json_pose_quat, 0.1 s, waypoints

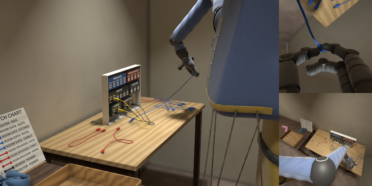R 194 -1150 1120, -37 -64 -67, 54 -74 41, 0, tips 0 -26 165, 15 1 171, -15 -25 119. Base. Camera 274 1406 1573, 12 -96 -23, -99 -13 0
{"arm": {"position": [0.194, -1.150, 1.120], "rotation": [0.293, 0.890, 0.210, -0.279], "gripper": 0.000, "thumb": [0.000, -0.026, 0.165], "index": [0.015, 0.001, 0.171], "middle": [-0.015, -0.025, 0.119]}, "base": [0.000, 0.000, 0.000]}

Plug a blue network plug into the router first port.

{"arm": {"position": [0.195, -1.149, 1.120], "thumb": [0.000, -0.011, 0.159], "index": [0.015, -0.020, 0.157]}, "base": [0.000, 0.001, 0.000]}
